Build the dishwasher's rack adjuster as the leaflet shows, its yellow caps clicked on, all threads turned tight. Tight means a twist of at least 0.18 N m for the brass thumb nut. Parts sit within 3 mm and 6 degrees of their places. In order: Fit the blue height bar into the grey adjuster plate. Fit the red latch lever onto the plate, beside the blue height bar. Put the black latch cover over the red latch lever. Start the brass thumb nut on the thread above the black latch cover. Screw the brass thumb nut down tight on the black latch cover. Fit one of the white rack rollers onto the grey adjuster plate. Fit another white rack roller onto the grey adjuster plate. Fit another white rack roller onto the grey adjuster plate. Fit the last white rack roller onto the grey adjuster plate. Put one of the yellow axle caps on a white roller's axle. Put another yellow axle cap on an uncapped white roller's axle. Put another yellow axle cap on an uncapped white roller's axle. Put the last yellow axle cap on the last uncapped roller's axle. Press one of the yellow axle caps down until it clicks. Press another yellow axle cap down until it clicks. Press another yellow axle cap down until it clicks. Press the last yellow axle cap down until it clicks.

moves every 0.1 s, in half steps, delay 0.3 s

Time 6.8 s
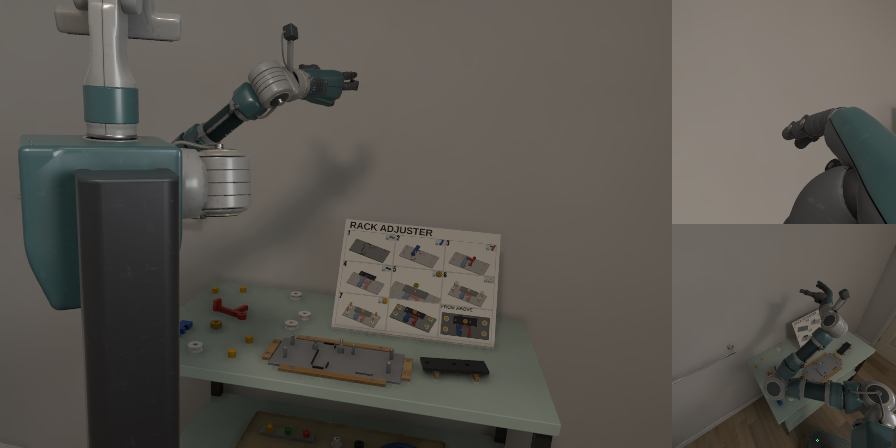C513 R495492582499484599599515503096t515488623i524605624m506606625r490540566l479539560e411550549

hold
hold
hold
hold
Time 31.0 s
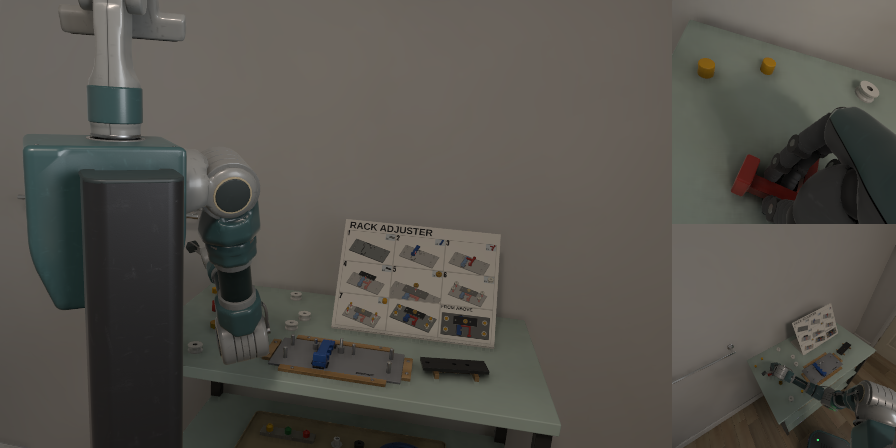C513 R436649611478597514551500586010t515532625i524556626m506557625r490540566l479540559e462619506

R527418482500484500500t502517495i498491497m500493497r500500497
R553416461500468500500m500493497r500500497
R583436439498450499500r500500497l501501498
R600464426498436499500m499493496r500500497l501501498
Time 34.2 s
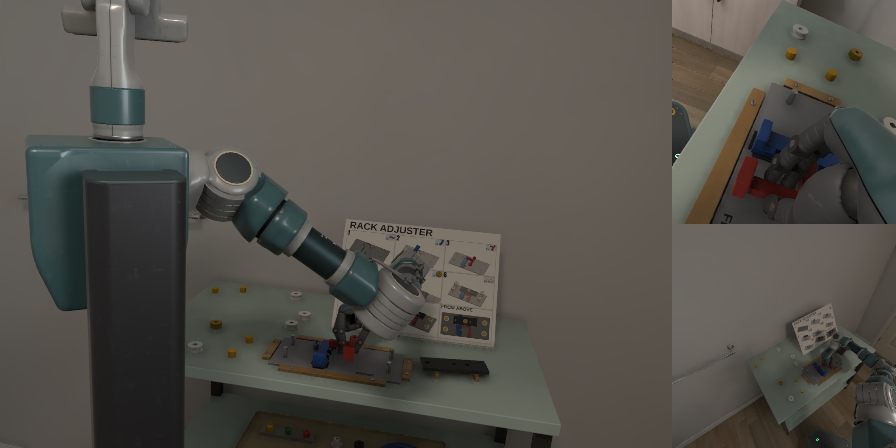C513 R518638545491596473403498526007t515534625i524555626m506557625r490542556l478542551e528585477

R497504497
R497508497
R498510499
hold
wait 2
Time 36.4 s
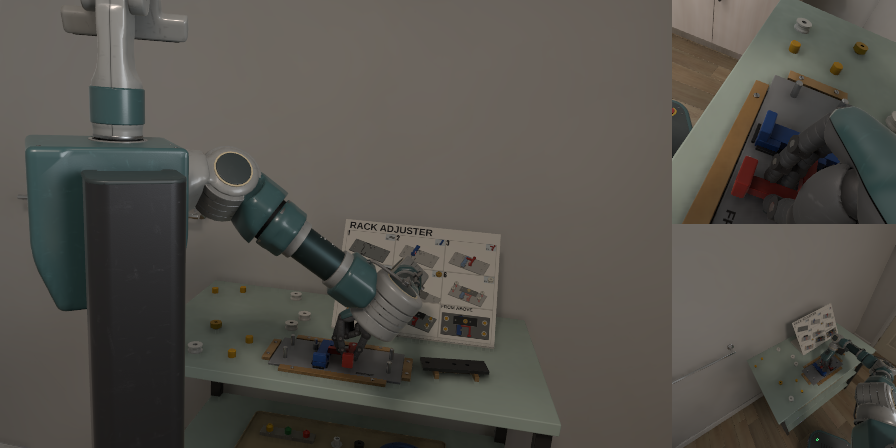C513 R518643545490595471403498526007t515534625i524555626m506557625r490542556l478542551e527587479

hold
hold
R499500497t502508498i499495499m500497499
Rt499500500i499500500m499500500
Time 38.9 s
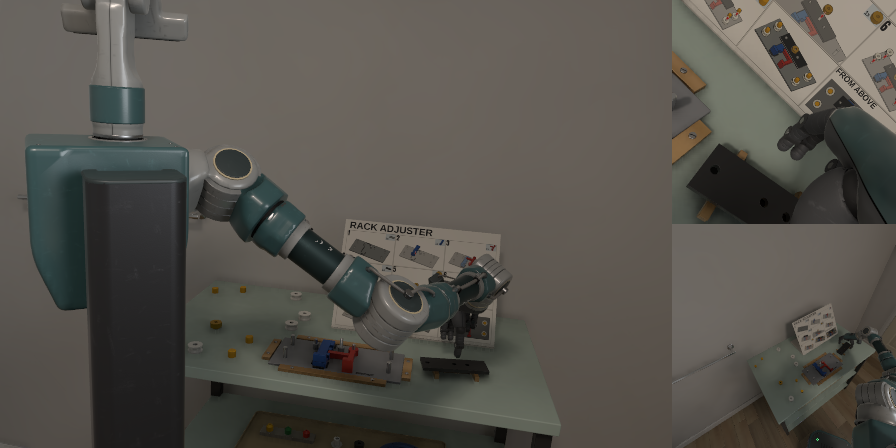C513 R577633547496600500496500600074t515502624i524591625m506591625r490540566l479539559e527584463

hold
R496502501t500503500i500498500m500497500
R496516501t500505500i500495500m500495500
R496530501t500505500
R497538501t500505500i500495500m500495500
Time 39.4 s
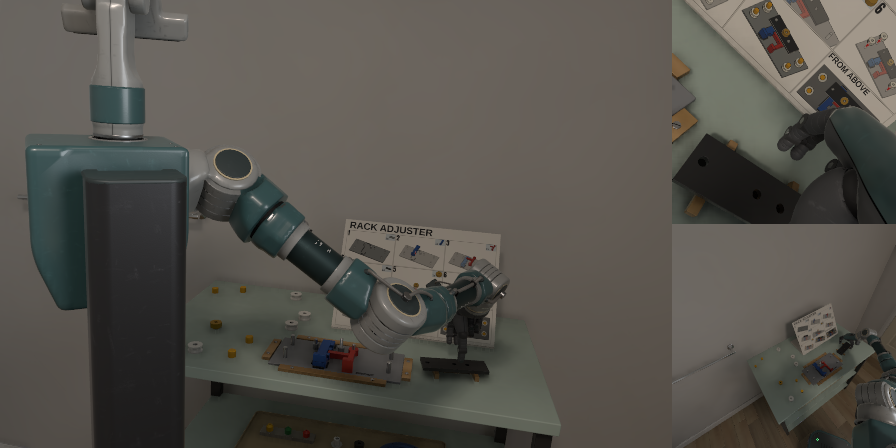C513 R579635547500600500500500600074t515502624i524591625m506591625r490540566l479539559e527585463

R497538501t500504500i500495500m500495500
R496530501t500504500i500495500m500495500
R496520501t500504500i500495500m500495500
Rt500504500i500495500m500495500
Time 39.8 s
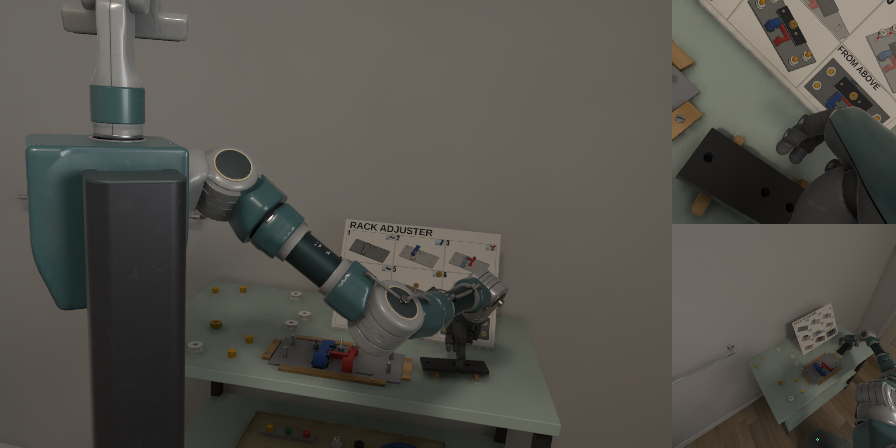C513 R579640547500600500500500600064t515508624i524586625m506586626r490540566l479539559e526587464

Rt500504500i500495500m500495500
Rt500504500i500495500m500495500
Rt500499500i500498500m500498500
Rt500504500m500498499
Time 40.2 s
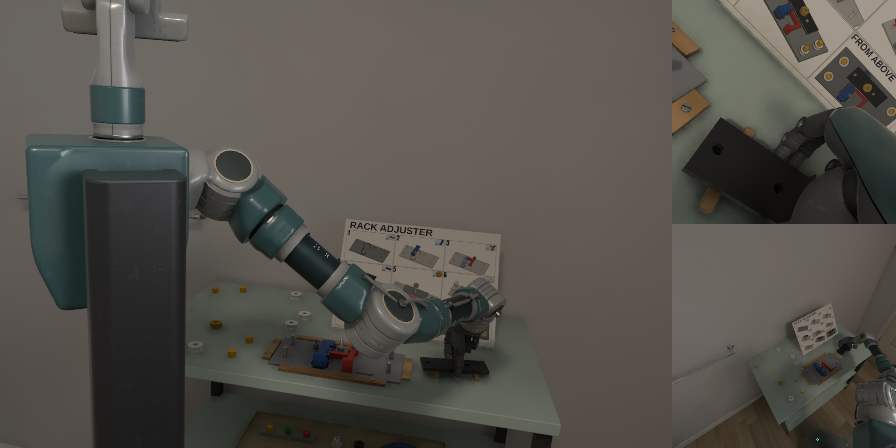C513 R579645548500600500500500600051t515513624i524579625m506579626r490540566l479539559e525589466

Rt500510499i500497499m500497498r500501498l500500498
R497494501t501514498i499496499m500495498r500500497
R496474501i499495499m500495499r500500497l501500497
R487448502500502500500i499493499m500493499r500500497
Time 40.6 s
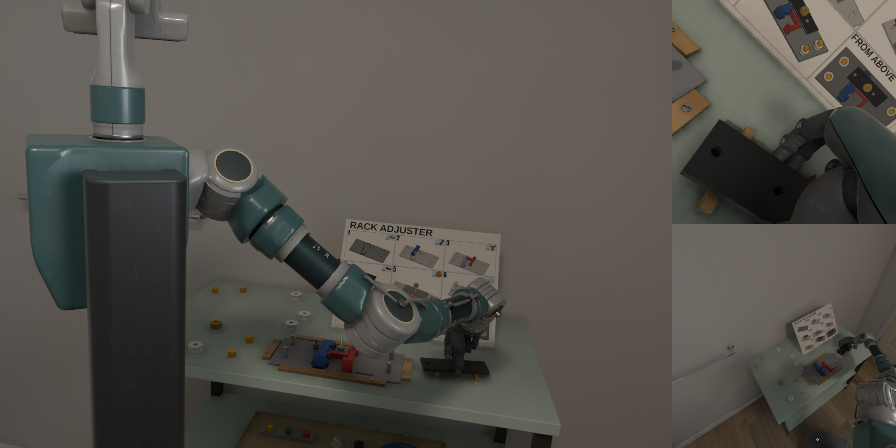C513 R579645548500600500500500600049t515513625i524577625m506577625r490540565l479539559e525589465

R455436508500504500500t500511499r500500497l501501498
R419436515500506500500r500500497l500500498
R390454520500508500500r500500497l500500498
R379474523500510500500
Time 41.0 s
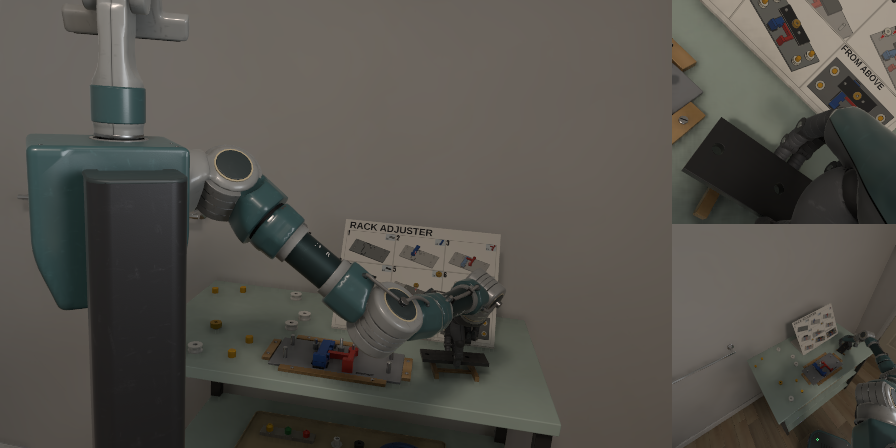C513 R576637548500600500501500600048t515514624i523577625m507577625r490540562l479539556e525587462

R374490525502510501500t501513499i500495500m500495499r500501497l500501498
R372496525502510501500
R370500524502510501500
R372502525500508500500r500501499l500501499
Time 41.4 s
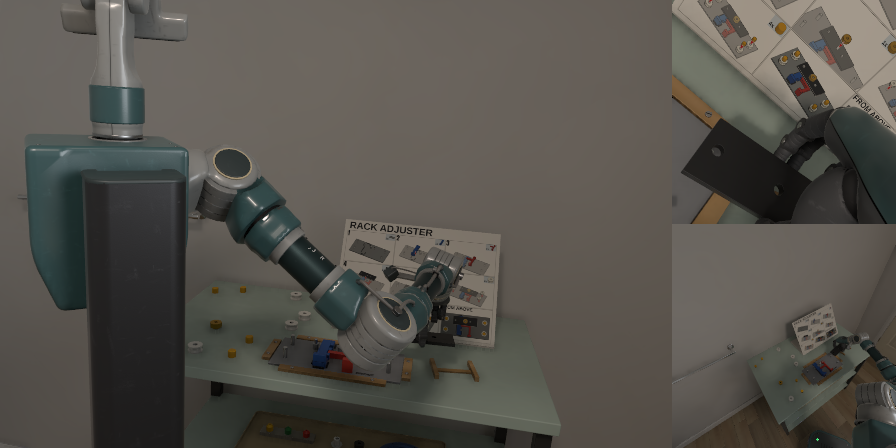C513 R556631552500600500507500600048t515514624i523576625m507576625r490540559l479539554e522588455

R379504523499508502500
R392506521499508502500
R417512517502506501500i499494499m499494499r499501499l500501499
R442518510
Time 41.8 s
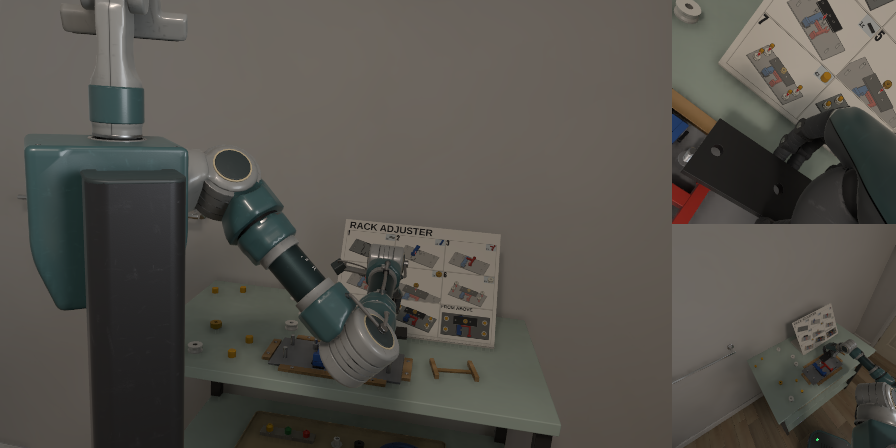C513 R530631557501600500513500599048t515515625i524577626m507577625r490541557l478541552e516595453

R470514503499502502500
R489504501
hold
hold
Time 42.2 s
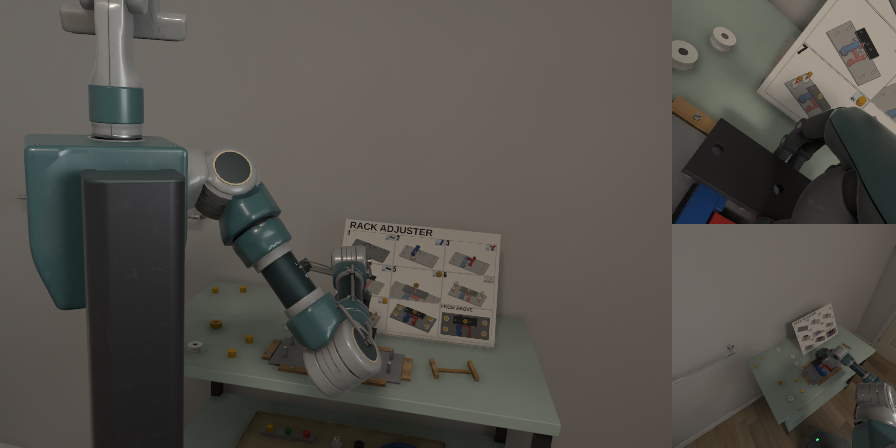C513 R514634560500600500517500598048t515514625i523577625m506577625r490542556l478542551e509602456

R499508496498498499500
R500516494496496501500
R499516496
R500508500
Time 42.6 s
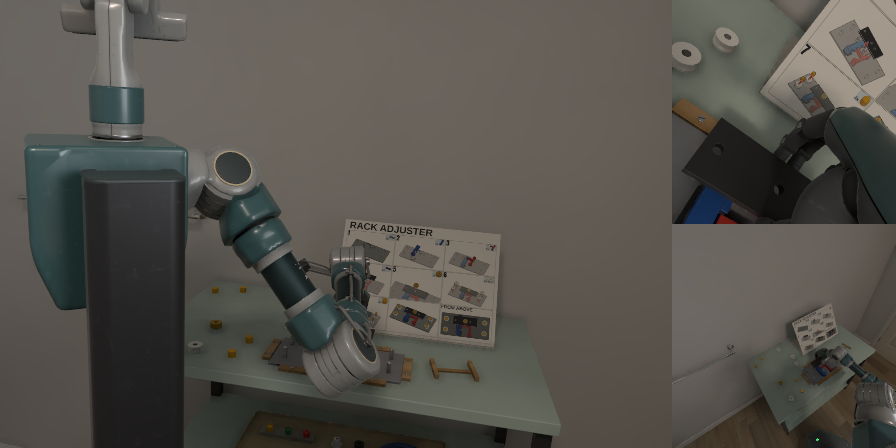C513 R514635560500600500518500598048t515514625i523577625m506577625r490542556l478542551e509602456

R500508500
R498510499
hold
hold
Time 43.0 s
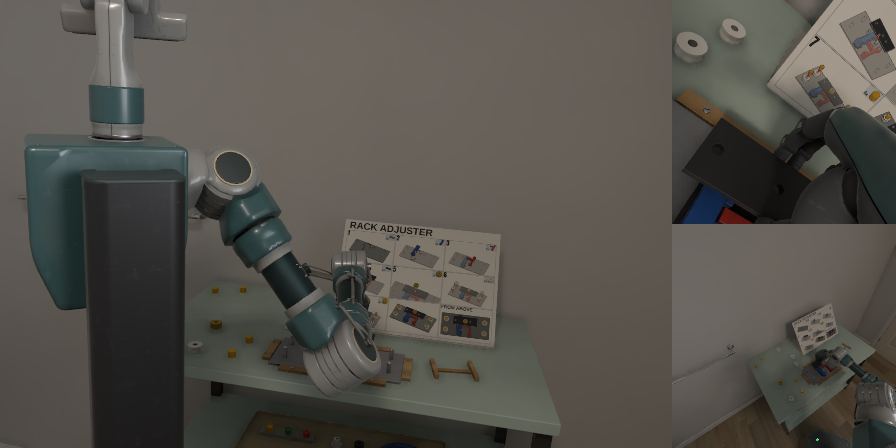C513 R515638560499600498516502599048t515514625i523577625m506577625r490542556l478542551e510602456

hold
R496506499501500498500
R496514499
R496518499
R498516499
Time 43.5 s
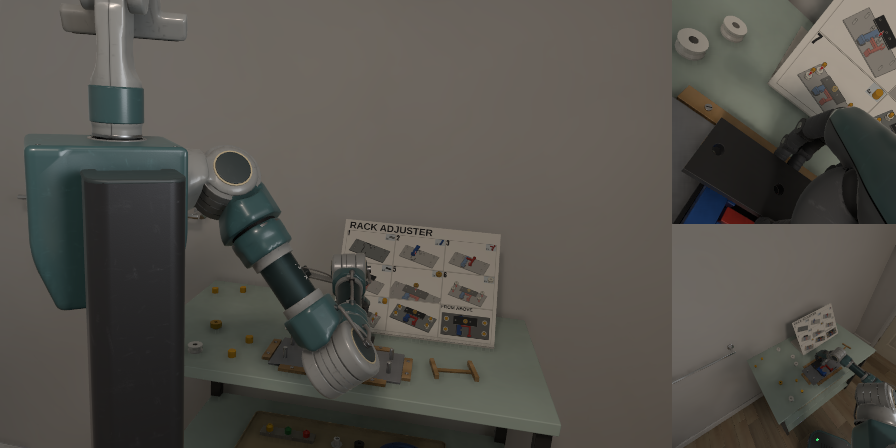C513 R515639560499600498516502599048t515514625i523577625m506577625r490542556l478542551e509602455

R498510499
Rt500512498i500494499r500501500
hold
hold
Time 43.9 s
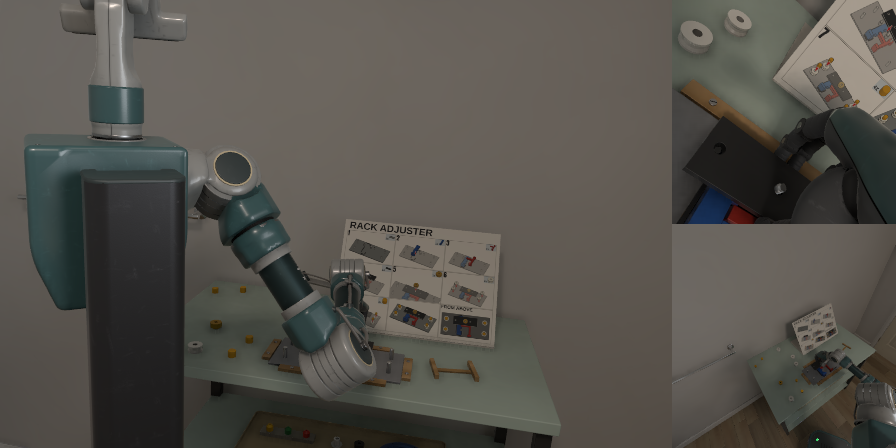C513 R514643560500600498516502599048t515515625i523577625m506577626r490542556l478542551e508603455

Rt500506500i500497500m500497500
R498496499t500500501i499500500m500499500r500499500
Rt500499500i500501500m500501500
R498496499t500499500i500502500m500502500
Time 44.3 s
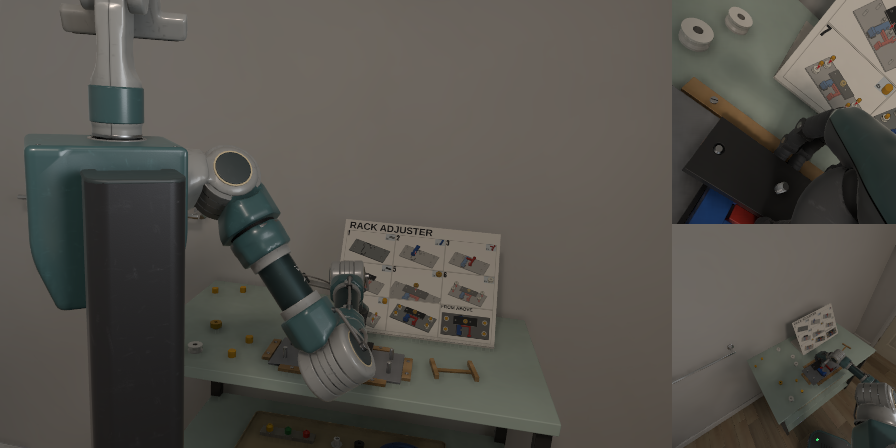C513 R514643560500600498516502599048t515515624i524577625m506577626r490543556l478542551e508603455

R498490499t500498500i500502500m500503500
R496482499t500497500i500503500m500503500
R489466503501498503500t500493500i500508500m500509500r500500503l500499503
R475454506501494504500r500499504
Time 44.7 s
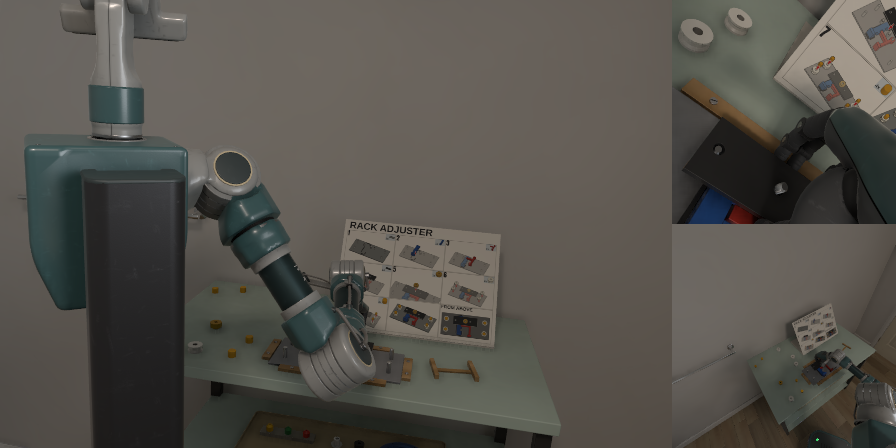C513 R514642560500600498516502599052t515513625i523579625m506579626r490542556l478542551e508603455

R439454518502486513500r500497505l501498506
R406464528501480522500r500499506l501499503
R385478536502476526500l500500503
R379490540502476526500r500501503l500500502
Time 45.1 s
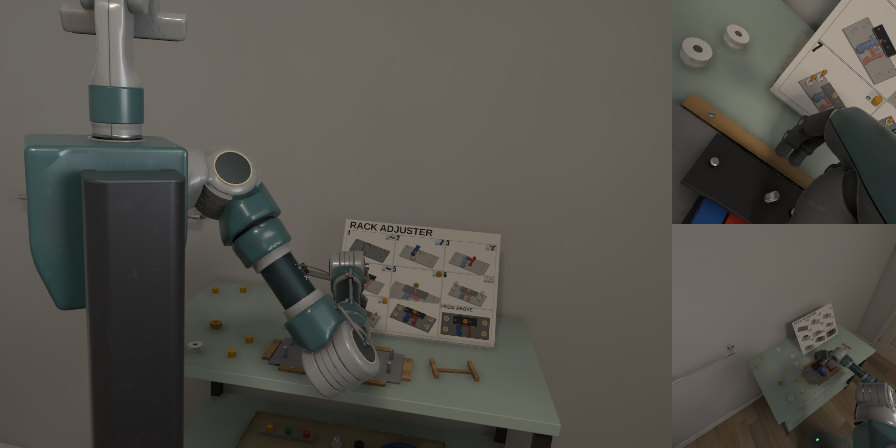C513 R511635561498600499513502599066t515506625i523587625m506587626r490541559l478541554e510602457

R375498539499474521500r500500502
R375500539500474513500
R374500536501474503500l501500501
R374500536502474494500
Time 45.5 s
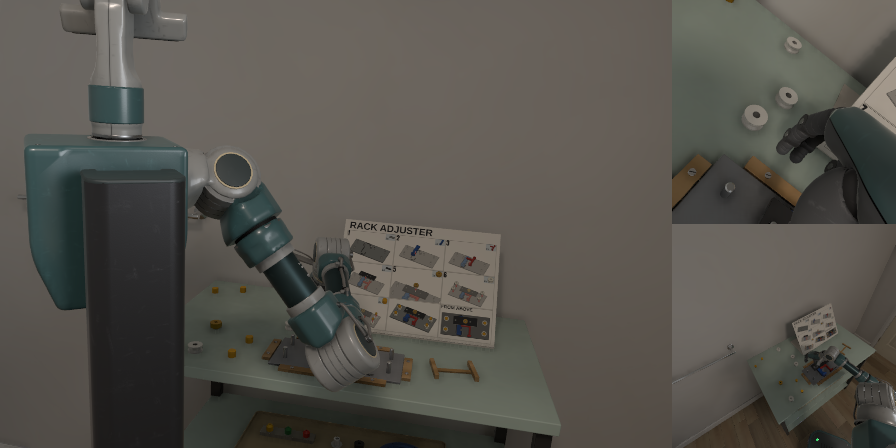C513 R487631569480598498496501600068t515505625i523587625m506588626r490541565l478540558e509605468

R372502537505474485500l500499501
R372504536509474480500l500499501
R377508533509476478500
R389516529509478478500
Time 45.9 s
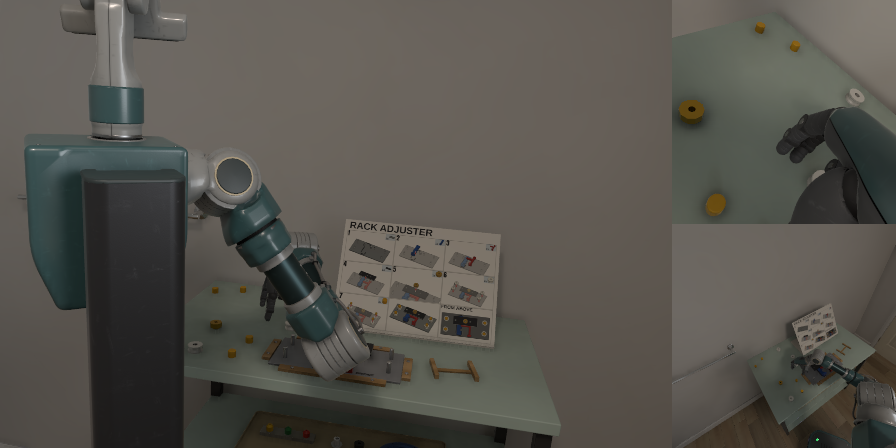C513 R461632577481598494477501597068t515505625i523587625m506588626r490540566l479540559e505608486

R420526520509484484500
R451532509505490491500
R478522501503496497500
hold
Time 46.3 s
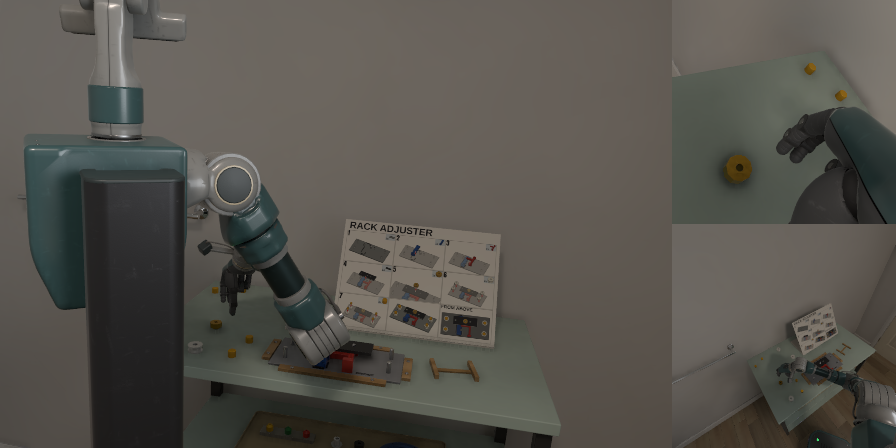C513 R440634584496600497463501593068t515505625i523587625m506588626r490540566l478539560e498610499

hold
hold
hold
hold
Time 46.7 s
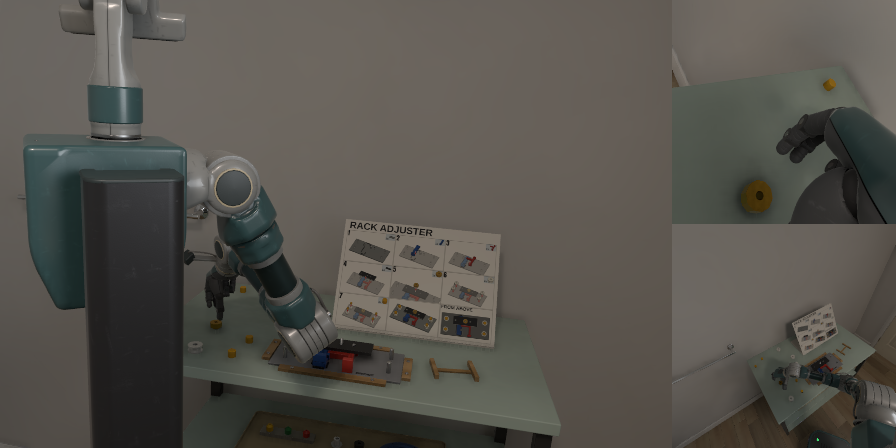C513 R434639586500600500459500591068t515505625i523587625m506588626r490540566l478539560e494612502

R501500496
hold
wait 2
R499514497t500504500i500495500m500495500
R499530497500502500500
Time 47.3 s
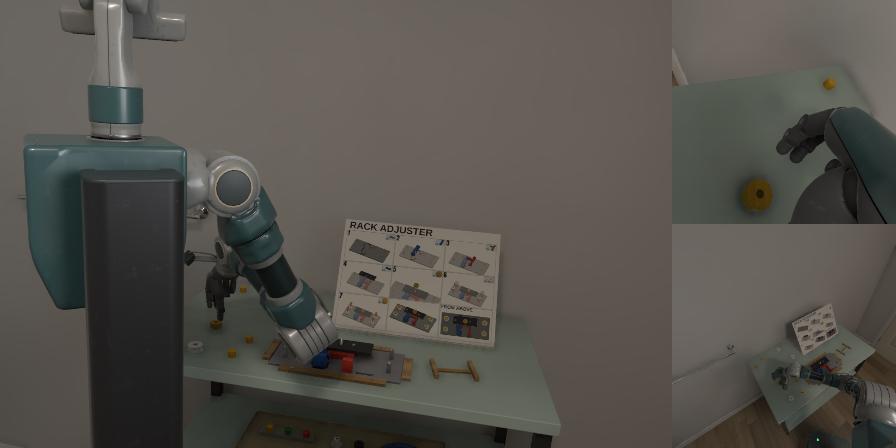C513 R434639586500600500459500591068t515505625i523587625m506588626r490540566l478539560e494612501

R499538497i500495500m500495499
R499536497500502500500t500503500i500495500m500494499
R501530498t500503500i500495500m500495500
R501520498t500504500i500495500m500495500
Rt500504500i500495500m500495500
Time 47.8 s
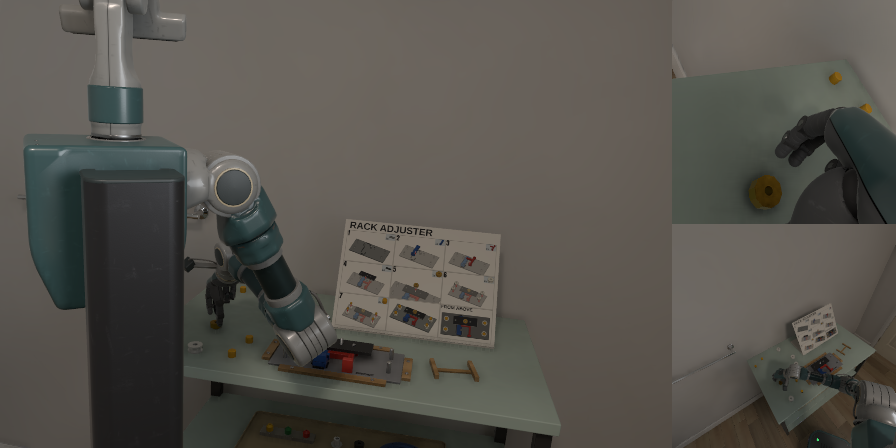C513 R434644586500600500460500592060t515509625i523582625m506583626r490540566l478539560e493612500

R499502497t500504500i500495500m500495500
Rt500504500i500495500m500495500
Rt500505500i500495500m500495500
Ri500495500m500495500
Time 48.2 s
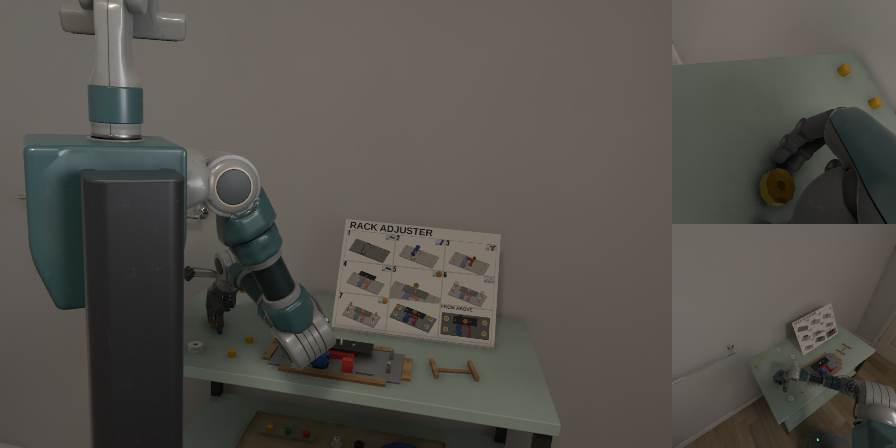C513 R435648586500600500460500592048t515513625i523576625m506576625r490540566l478539560e492613498

Rt500505500i500495500m500495500
Rt500506500i500495500m500495500
Rt500506500i500495500m500495500
Rt500507500i500495500m501495500
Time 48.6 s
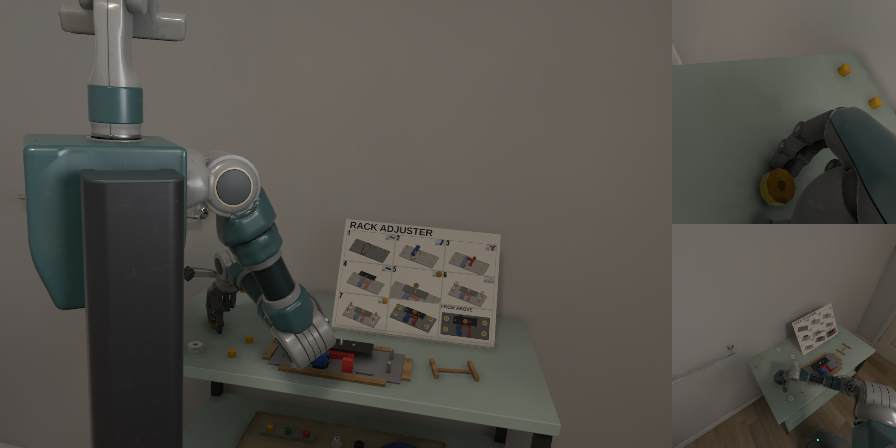C513 R435649586500600499460500592041t515515625i523570625m506571625r490540566l478539560e492613499

Rt500508500i500495500m501495500
Rt500508499i500494500m500495500
Rt500508499i500494500m500495500
R498496499t500504499i500499499m500499499
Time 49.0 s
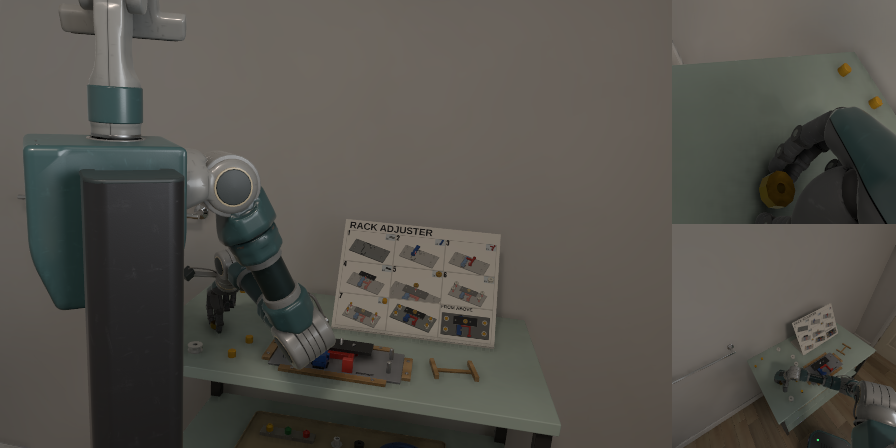C513 R435648586500600499460501592031t515518625i523564626m506564625r490540566l478539560e492613499

R499472497t500508499i500498499m500498499r500500499l501500499
R506444496502496501500t501509498i499497498r500500497l501500497
R539426485500476500500t501507499
R574428474498452499500r500500497l500500497
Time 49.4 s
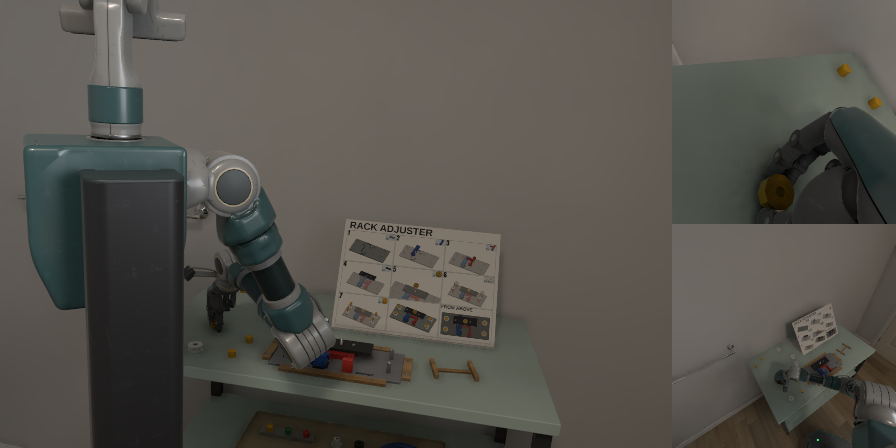C513 R435648586500600499460500592024t515522625i524561626m507561626r490540566l478539560e492613499

R597450467498434499500t500506499m500497498r500501498l500501498e624414495
R605472463500428500500t500507499r500501498e611412482
R607488464500426500500m500497499r500501498l500501498e588420476
R607492464498424499500r500501498e563432481
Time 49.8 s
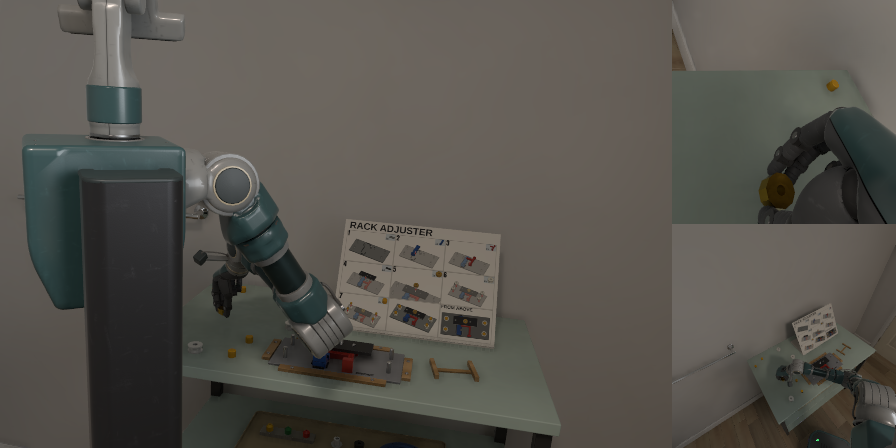C513 R444634583500600500441500581023t515523625i523561625m507561626r490540562l479539556e510601500

R607496464498424499500
R607498464498424499500
R607498464498424499500
R607498462498424499500
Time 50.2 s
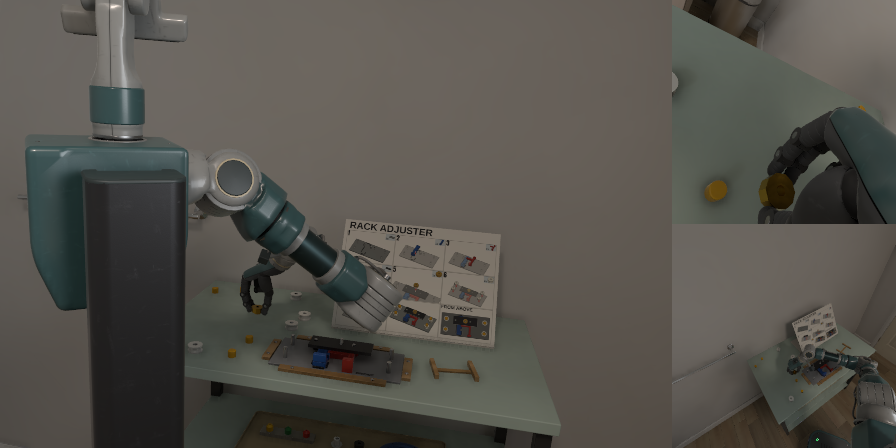C513 R466632575500600500408500539023t515523625i523561625m507561625r490541560l478540554e525587495

R607498462498424499500
R607498462498424499500
R605500463498426499500
R598504465498432499500e517452525
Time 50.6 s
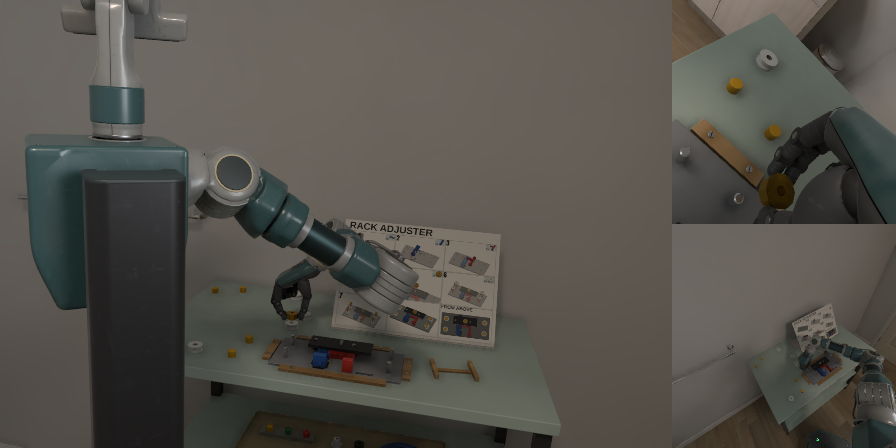C513 R485631569500600500400500493023t515523625i523561625m507561625r490542560l478540554e529581496

R579508471499446497500e518448523
R558512479497460497500e510460520
R530508487499478497500e504480514
Rt500506499
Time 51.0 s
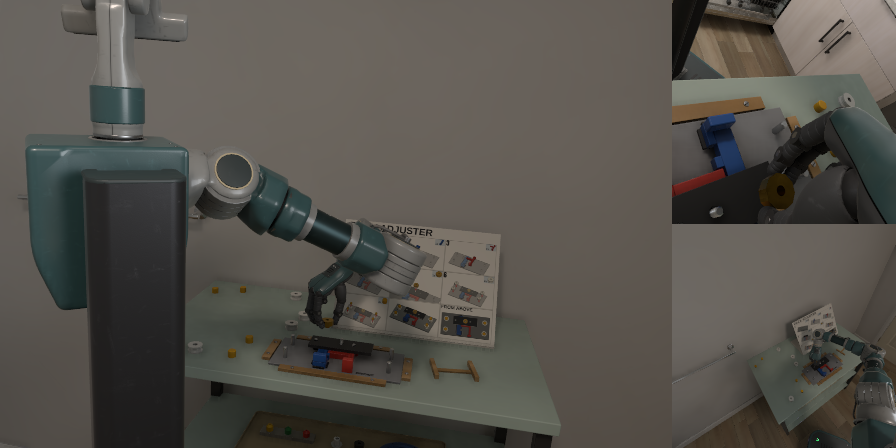C513 R508632561499600501419500441023t515523625i523561625m507561625r490542560l478540554e533570500

hold
R499498497
R499500497500500500500l500500501
R497510497503500505500r500500501
